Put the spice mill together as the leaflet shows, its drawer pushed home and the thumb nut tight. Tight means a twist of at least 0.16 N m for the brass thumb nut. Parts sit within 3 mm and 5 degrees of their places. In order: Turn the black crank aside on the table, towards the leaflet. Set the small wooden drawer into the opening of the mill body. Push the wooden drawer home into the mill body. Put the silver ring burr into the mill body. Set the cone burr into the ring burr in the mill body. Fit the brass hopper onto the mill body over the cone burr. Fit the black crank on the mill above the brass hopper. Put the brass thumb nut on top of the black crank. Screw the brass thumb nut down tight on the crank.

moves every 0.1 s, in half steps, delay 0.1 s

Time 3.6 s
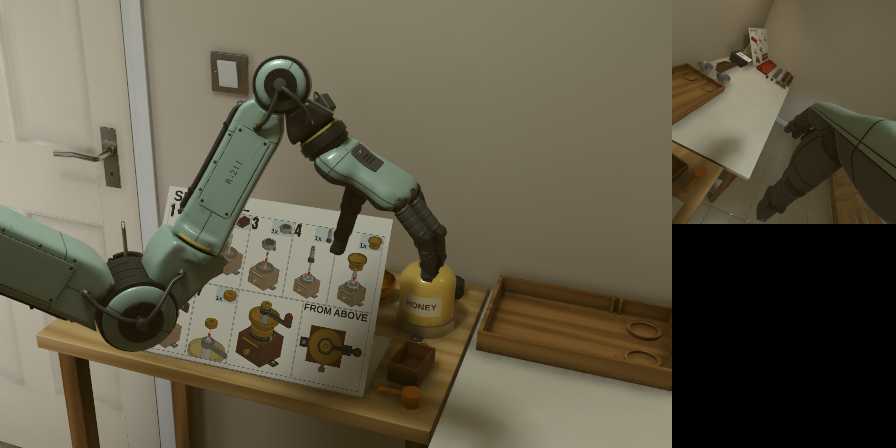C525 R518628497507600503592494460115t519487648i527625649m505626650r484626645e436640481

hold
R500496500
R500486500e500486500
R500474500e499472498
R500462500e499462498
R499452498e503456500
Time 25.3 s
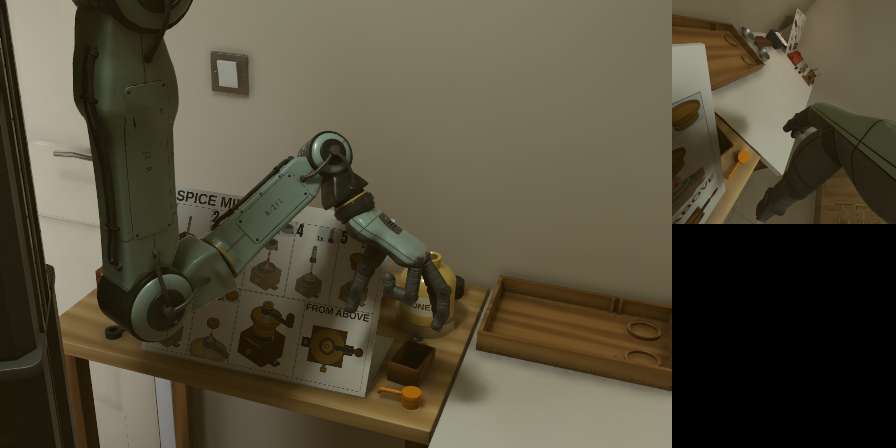C525 R525669527496598480596498471115t520487647i530625649m508625650r487548580e439640487

hold
hold
hold
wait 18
R505478503500498500500t500507501i500494501m500498499
R511456509500492500500t500511501i500491501m500495499
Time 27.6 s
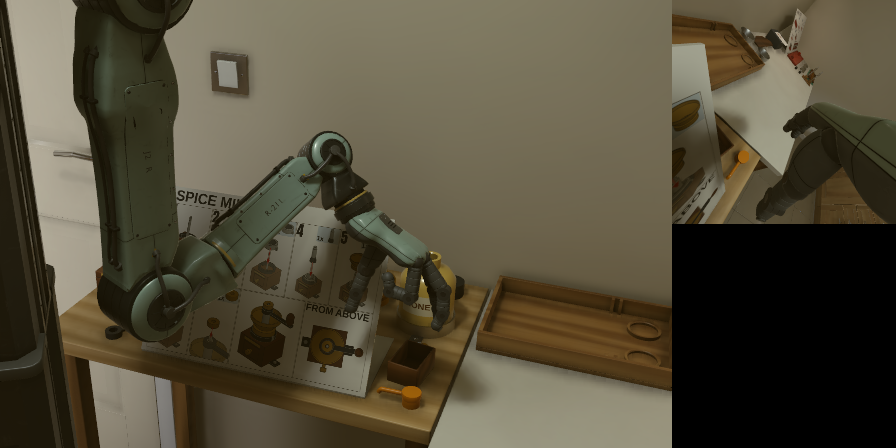C525 R525668527496598480596498471115t520487647i530625649m508625650r487548580e439640486

R525452519500482500500t500513501i500489501m500492500
R536464529502470500500t500512500i500490500m500490500
R543484536504454499500t500511500i500490500m500489500
R541508537506444499500t499506500i500490500m500489500
R535524532508440501500t500505500i501496500m500495500
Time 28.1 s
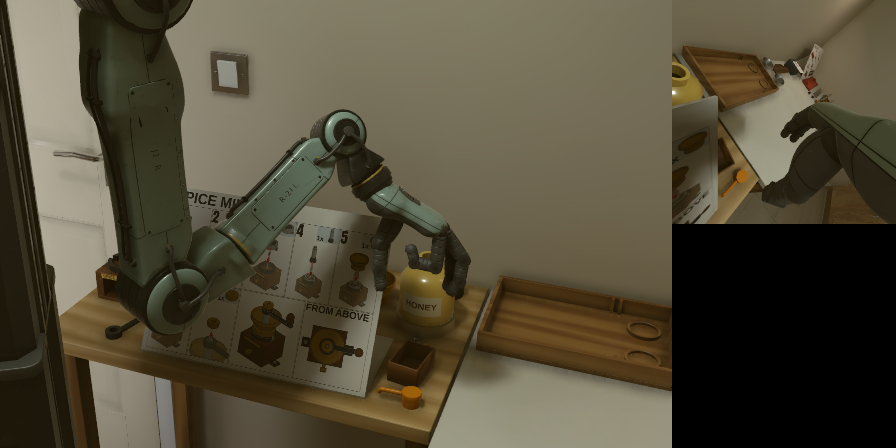C525 R534660534501598481600499500085t520506649i530608650m508612650r487548580e444640491

R526534527511436505500i500497500m500495500
R519540524511436507500t500503500m500499500
R513544520509436509500t500511500i500495500m500495500r500500498
R509544519508436511500t499500500i500499500m500498500r499500500
R506542517508436511500t500498500m500497500r500500501
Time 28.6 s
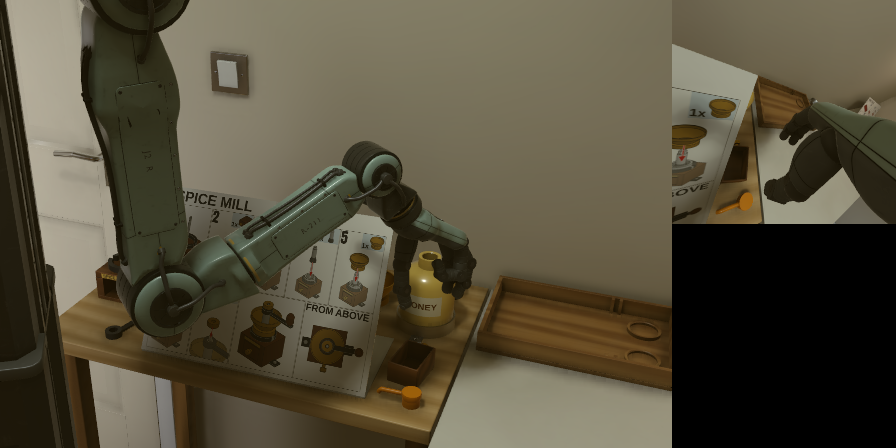C525 R540670542503599490582503557070t520514649i531602650m508605650r487548579e443640490

R502540516506436511500r500500501
R500538516502436512500
R498534516498436514500
R498532516498436514500
R498530518496438513500
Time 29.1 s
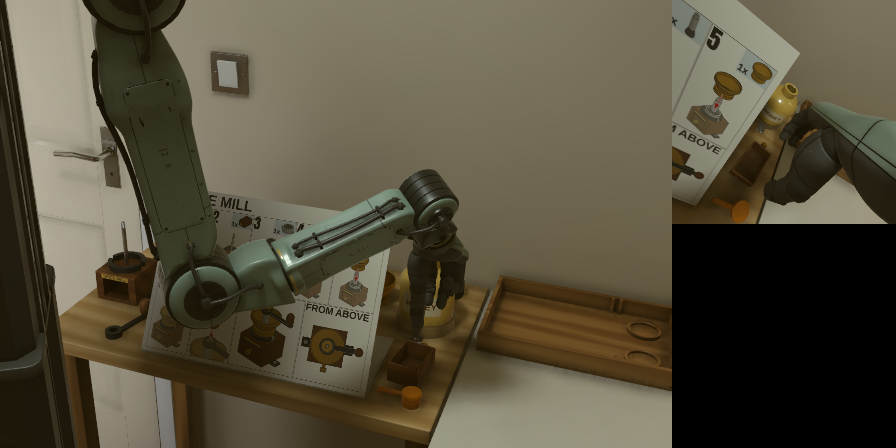C525 R540680546496600491534510594074t519509649i530603650m508603650r486548580e455639494

R497528519493438511500
R497524519493436509500
R494522517493436509500
R494520517491438507500
R494520517491438505500
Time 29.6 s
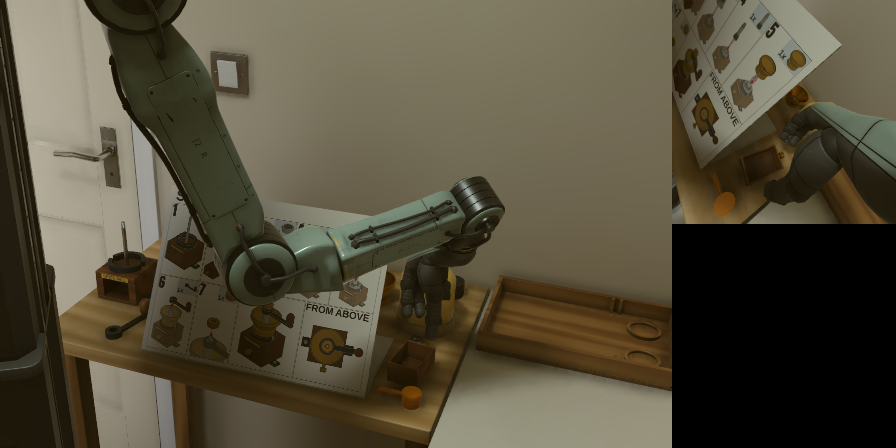C525 R539687551495598482473516595074t519509649i530603650m508603650r486548580e474635502

R494518517490438503500
R494516517492440503500
R494514515492446503500
R493514511492454501500
R495512509494462501500
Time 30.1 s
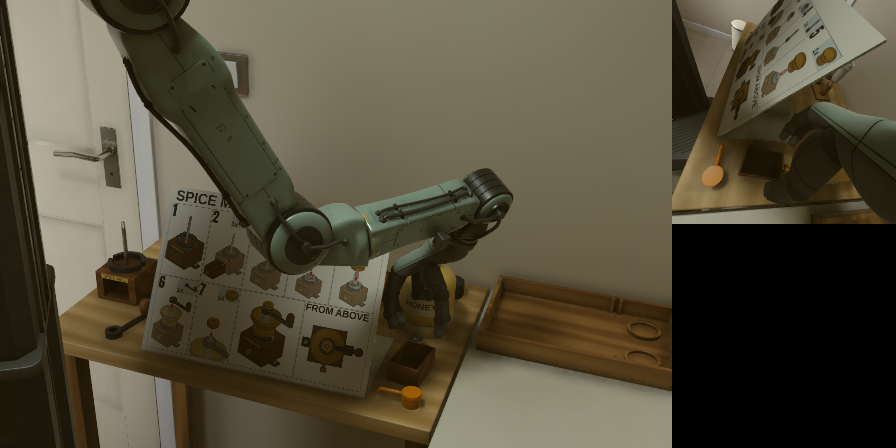C525 R538692555505596473427522565074t519509649i530603650m508603650r486548580e485628512

R495512507496468501500
R497512505498476498500
R496514503498482500500
R496512503498486500500
R498510502
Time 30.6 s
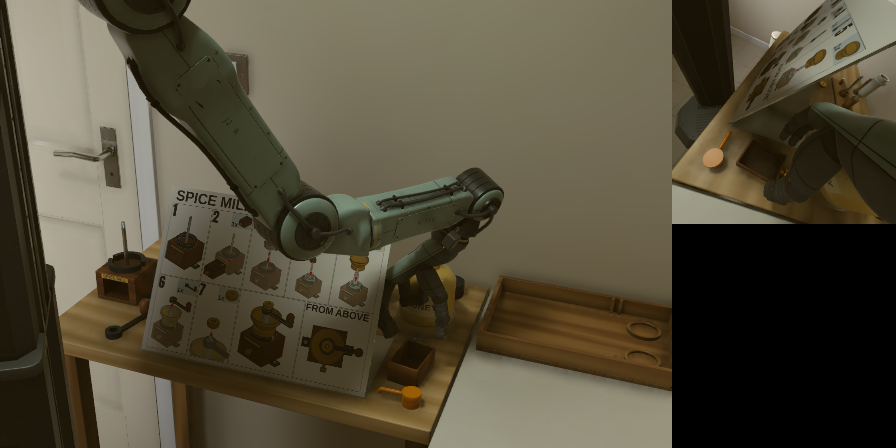C525 R537695556512595472413523543074t519509649i530603650m508603650r486548580e487625518

R500506502500498500500
hold
hold
R500500498
hold
R500500500
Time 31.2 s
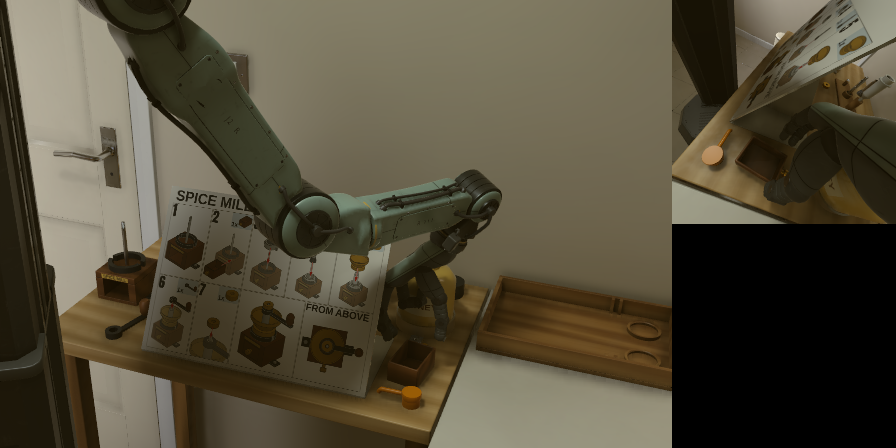C525 R537697556512595472412524541074t519509649i530603650m508603650r486548580e487625518

hold
hold
R503516494t500502500i500499500m500498500
R507532489t500505500i500495500m500495500
R507536491500502498500t500505500
R503532495t500505500i500495500m500495500
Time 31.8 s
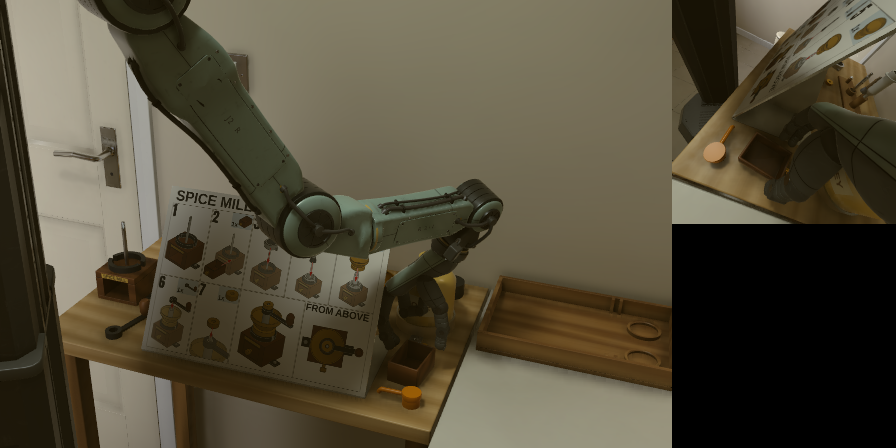C525 R538701555512595472412524542069t520512649i530600650m508600650r486548580e488625518

R500524498500500500500t500505500i500495500m500495500
R500512500i500495500m500495500
R500504500t500504500i500495500m500495500
Rt500504500i500495500m500495500
Rt500499500i500499500m501499500
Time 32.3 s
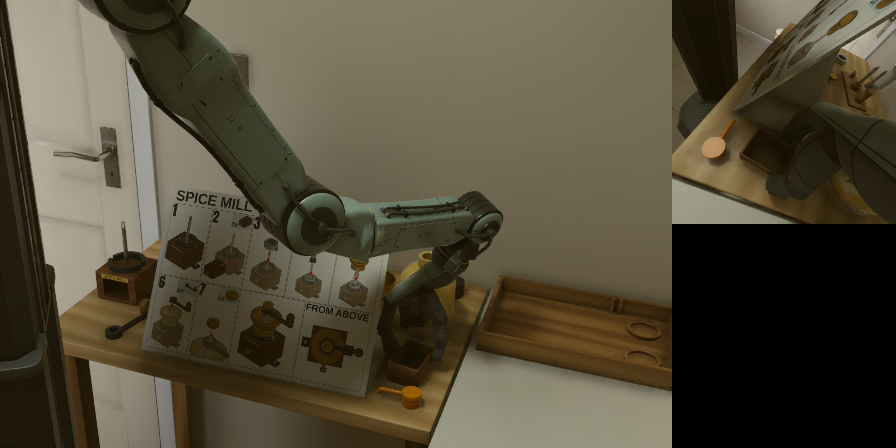C525 R538705555513595472413524542057t520517649i530593650m508593650r486548580e489624519

Rt500509499i500496499m500497499r500500498
Rt501519497i499492499m500493498r500500496
Rt502527495i499488498m500489497
Rm500489497r500500496
Rt502526496i499486498m500486497r500500497
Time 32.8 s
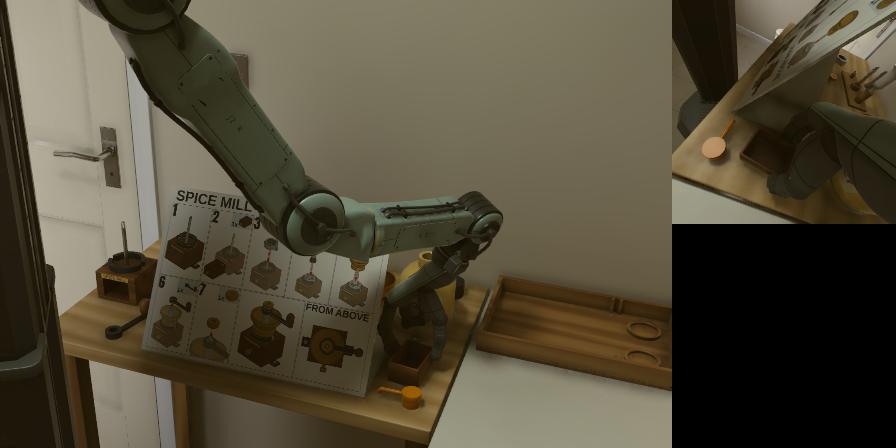C525 R538705555513595472413524542053t520520648i530592650m508592650r487548576e489624518

R500498500m499486497r500500497
R500476502502502500500r500501497
R503448508504504497500t502525495r500501497
R509420519508510497500
R511402533513518494500t502526495r500501497
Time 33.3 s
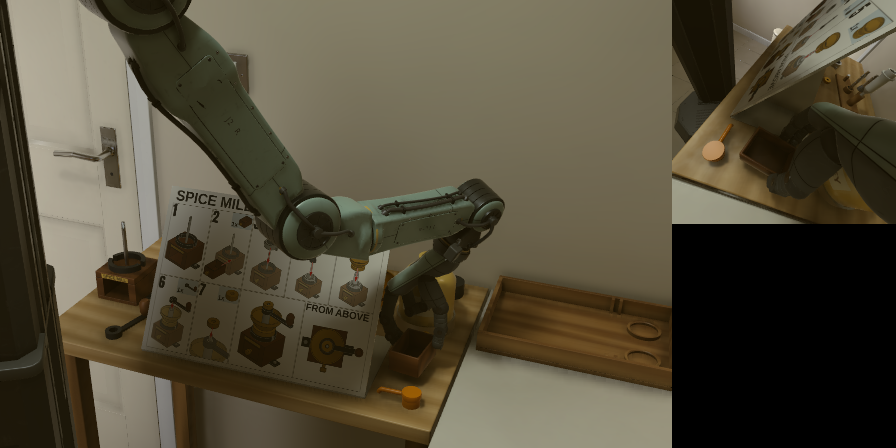C525 R539698556513596474414524545052t520520649i531591650m508592650r486549571e488625517

R507394550519528493500
R497398565521536493500
R479408580519544491500r500501498
R462420588517550492500
R444434591515552494500
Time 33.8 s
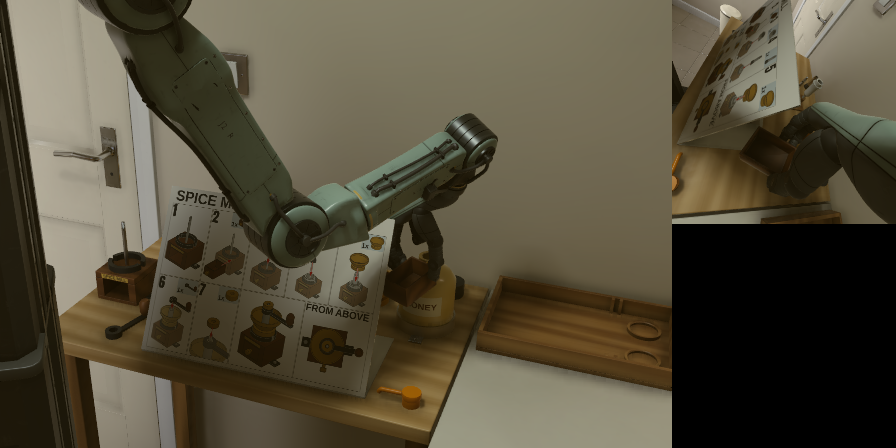C525 R537671573515598486435520573052t520520649i531591650m508592650r486551568e483628516

R430446590512552496500
R417458584508550499500
R408464581506550501500
R401470576505548503500
R396476569503546504500
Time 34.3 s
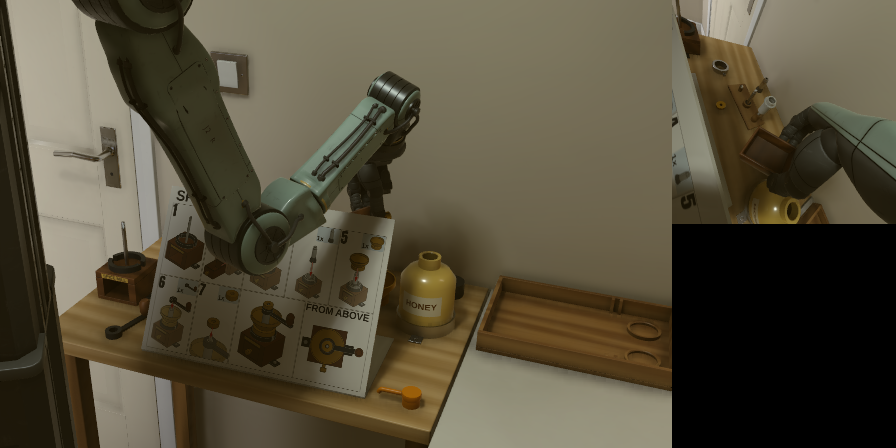C525 R515658597511599487477515596052t520520649i531591650m508592650r486551567e470632518

R393480561501544506500
R389484556501542510500
R388488550500540512500
R387492542498538512500
R382494536498538514500
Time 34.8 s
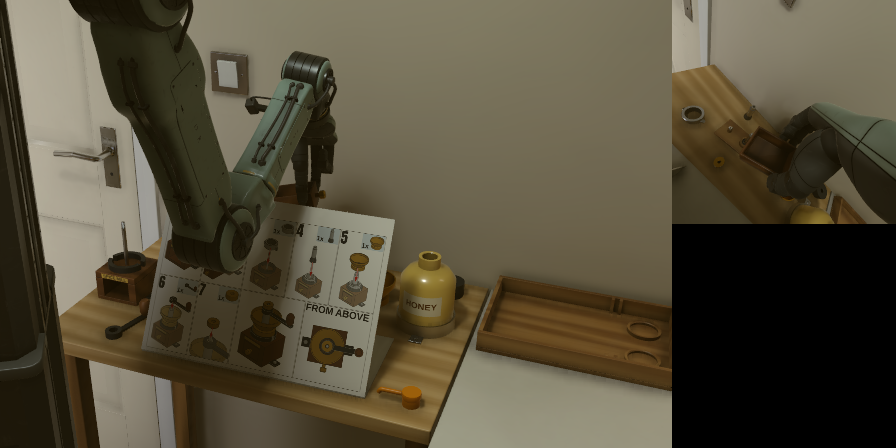C525 R484654612498599485516516597052t520520649i531591650m508592650r486551567e457634521

R381494531498536516500
R380496523498534516500
R379500517498534518500
R378502509498532518500
R379504501499530520500
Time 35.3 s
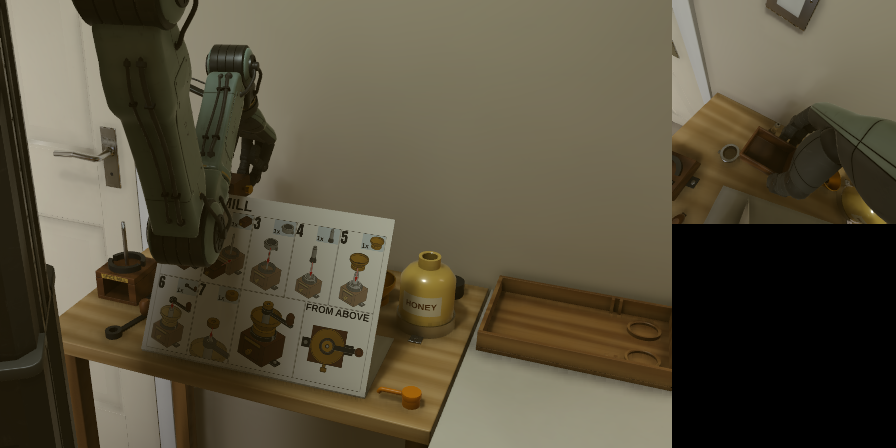C525 R450653619478597486545522587052t520520649i531591650m508592650r486551567e447634524

R380508492499530520500
R381512484497530521500
R381516474497530521500
R386522463498530518500
R392530450496532515500
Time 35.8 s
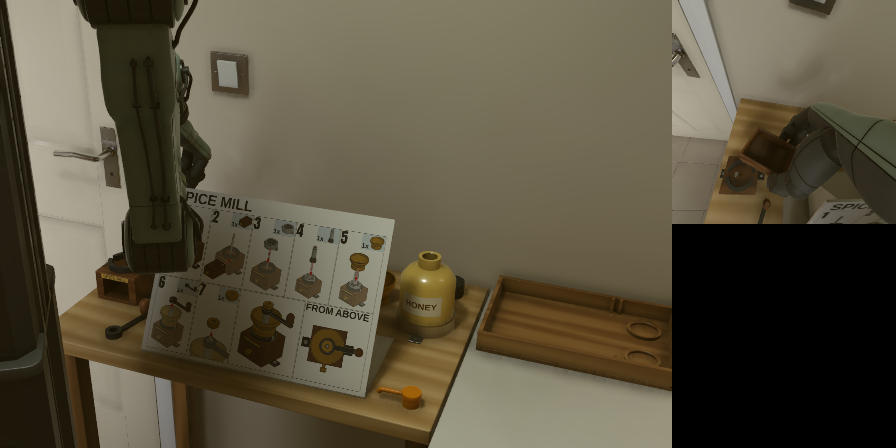C525 R416656614459591494563533570052t520520649i531591650m508592650r486551567e438635520

R399540439496536513500
R412554429493542507500
R427566423490546501500
R445578425485550496500
R462586433483554490500
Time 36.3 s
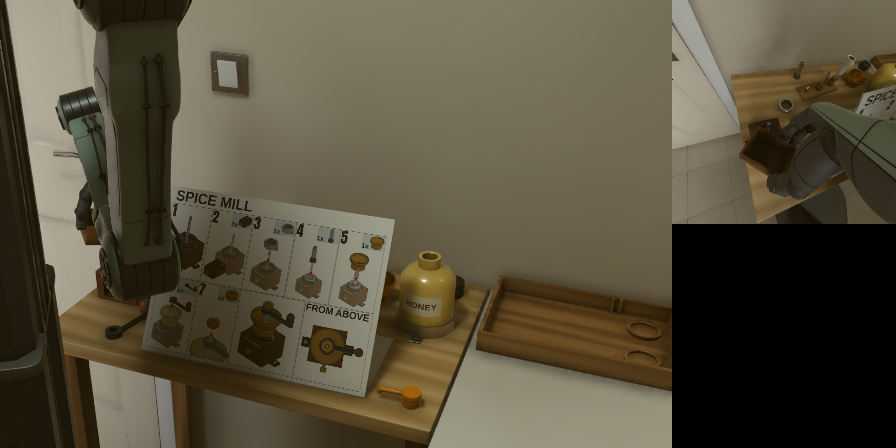C525 R392671596454589506583540539052t520520649i531591650m508592650r486551567e433638507

R480586446482550486500
R491578463482544484500
R499568476482538486500
R502558486484530488500
R503548492486522490500
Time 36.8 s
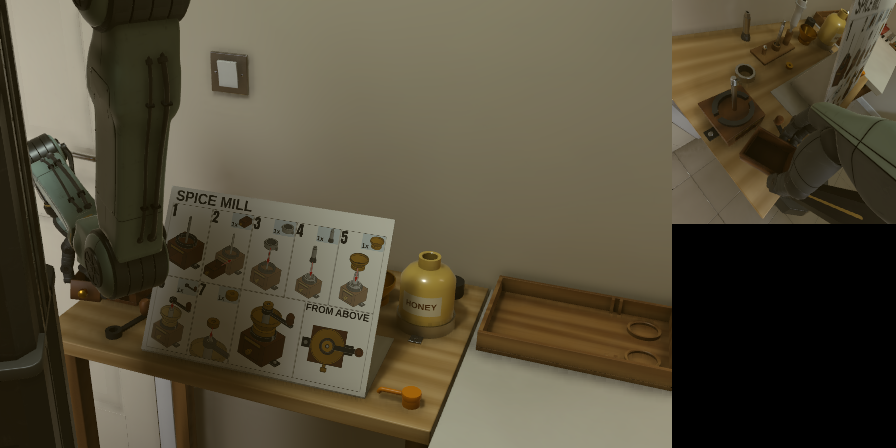C525 R389692585470595508595531495052t520520649i531591650m508592650r486551567e428638508

R503536495489518493500
R504526499494512497500
R502518502498506498500
R502508502
hold
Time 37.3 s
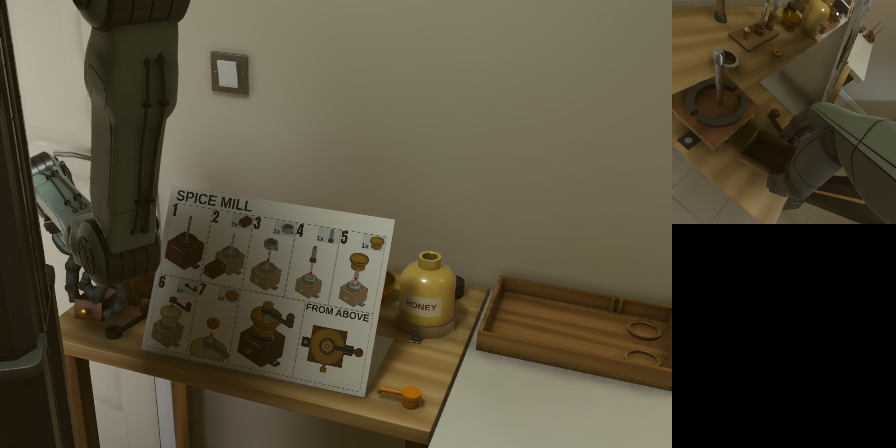C525 R389701584475597505595525481052t520520649i531591650m508592650r486551567e424636513

hold
hold
hold
R502502516498498498500
R506504527
R508502527
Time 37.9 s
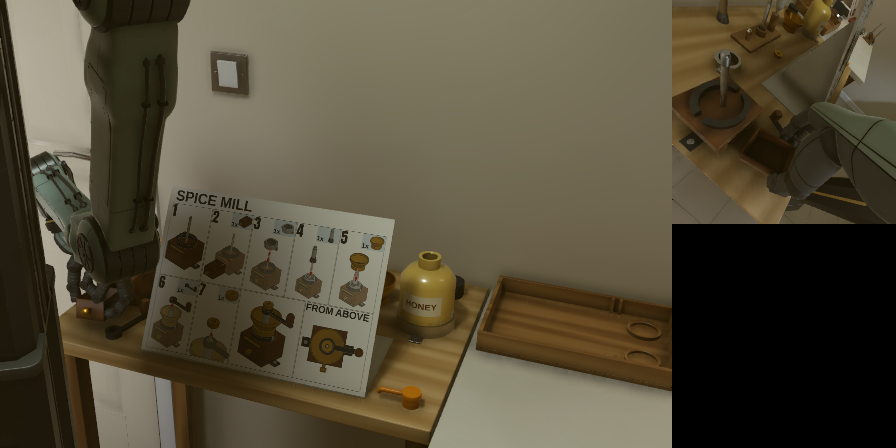C525 R390701586476597504595525482052t520520649i531591650m508592650r486551567e424635515

R506498517
R503490510
R502488502502500500500
R501496496514500496500
R501510494525500494500
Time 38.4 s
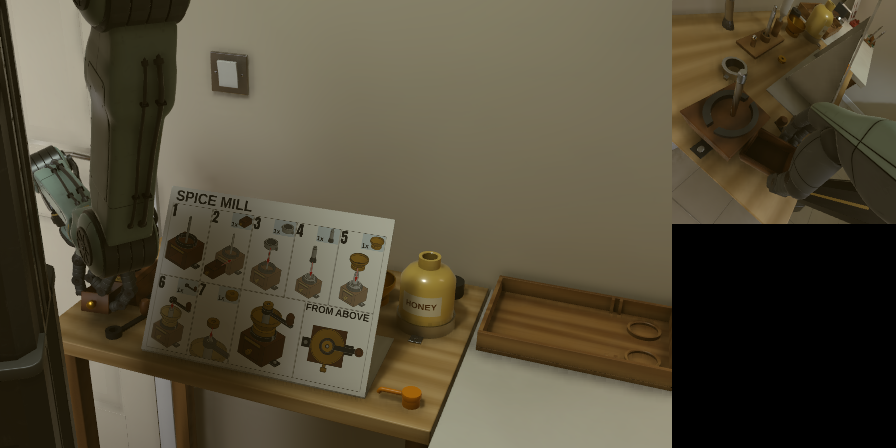C525 R391700590476597506595524482052t520520649i531591650m508592650r486551567e423634518

R501516494529500494500
R503514494527500494500
R505508495516500498500
R506504497506502499500
R501500504502514500500
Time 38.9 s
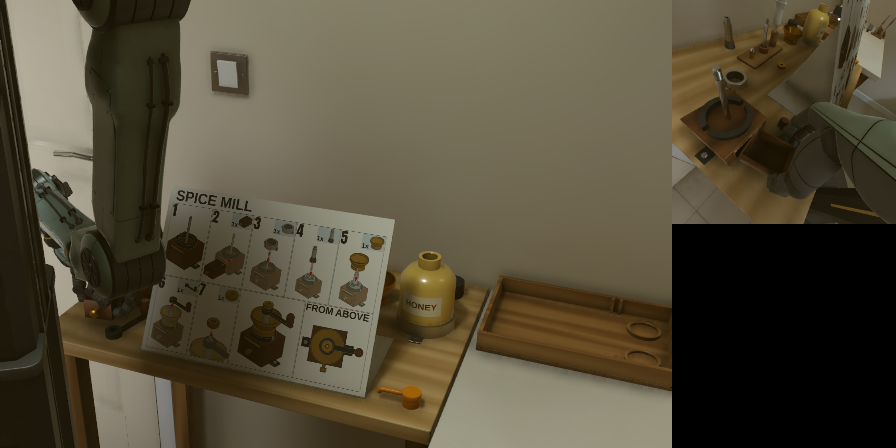C525 R392703589480595525596523487052t520520649i531591650m508592650r486551567e427637508

R491500511500524500500
R490500517498524500500
R495500521496518501500
R504500526496508503500
R508500529496500503500
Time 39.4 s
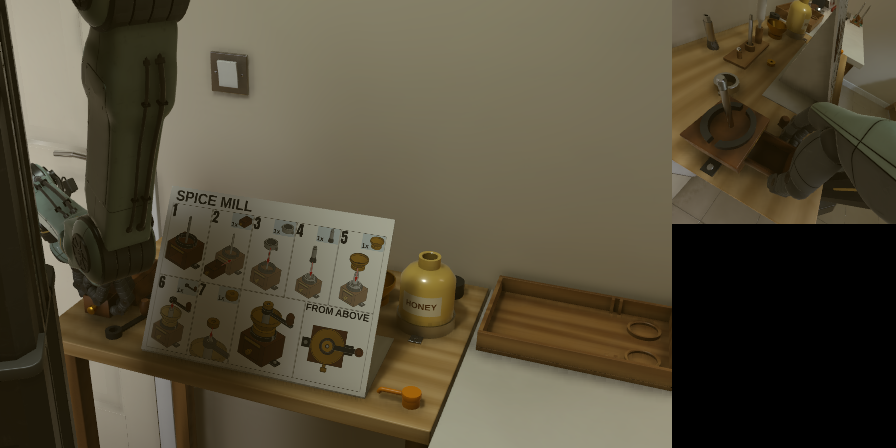C525 R391703593485595527593523471052t519520649i531591650m508592650r486551567e422635514

R510500529
R508500525498498500500
R504500516t504526495r500501500
hold
hold
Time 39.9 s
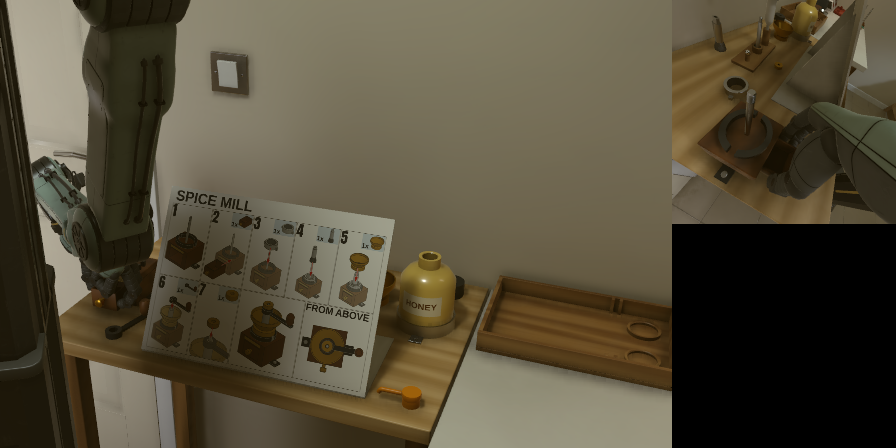C525 R393703599484596525593523471052t520520649i530591650m508591650r486552567e421633520

hold
Rt501513498i500493499m500493498
Rt499500500i500499500m500500501
Rt500499500i500501500m500501500
hold
R500502500t500500499i500501500m500501499
Rt500499500i500501500m500501500
R500500500t500496500i500505500m500505500
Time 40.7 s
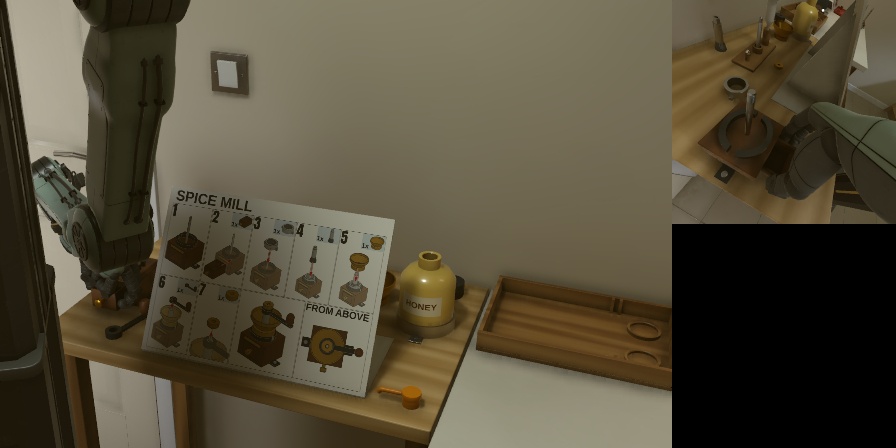C525 R393703599484595525593523471056t520517649i531593650m508593650r486552567e421633520

R499500496t499492500i500509500m500508500r500498505
R491498479501502490500t499495500i500507500r500499506
R480496460499504480500i500503500r500499506
R473496453499506476500m500501500r500499506
R470498456499506478500t500501500r500499505
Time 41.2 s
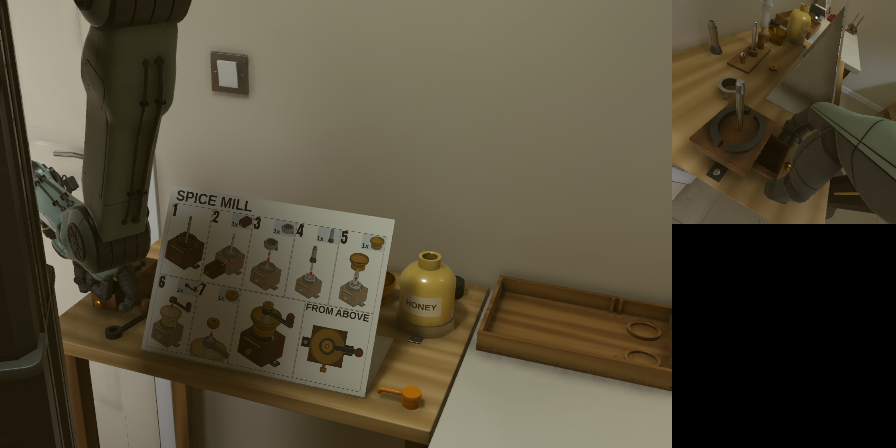C525 R391703595491596525594516470071t519511649i531601650m508601650r486551573e419633519

R464500471498502486500r500498505
R464500491
R480500513
R496498531
R508500543
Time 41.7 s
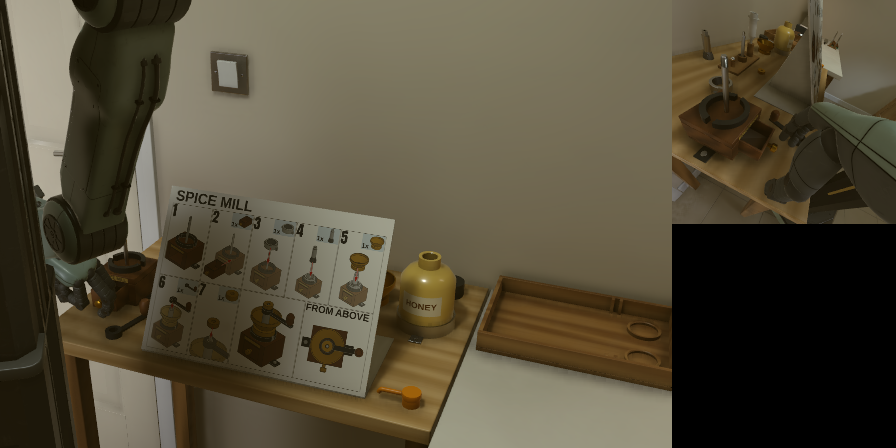C525 R384703589503597525595506468070t519512649i531601650m508601650r487548579e411630521

R515500548
R516500544
R515498534
R509498525
R506500515
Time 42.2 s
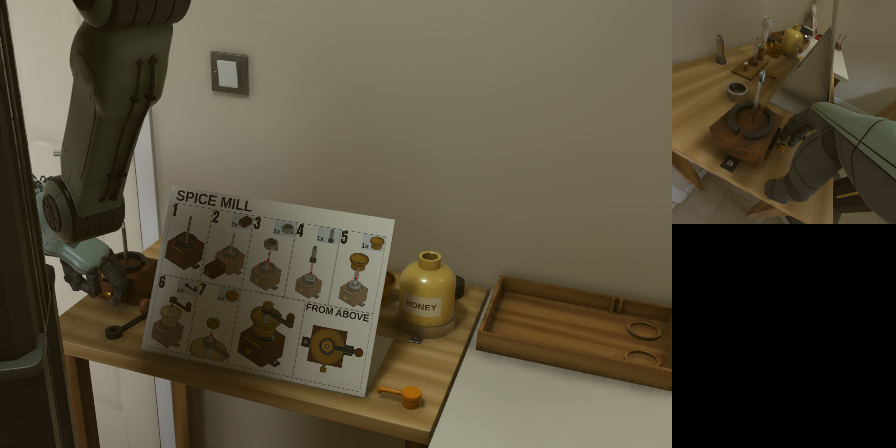C525 R387703601502597524594506468070t519512649i531601650m508601650r487548579e409626529

R503500508
hold
hold
hold
Rt500497501i500504501m500494498
Rt500490501i498513501m499478487
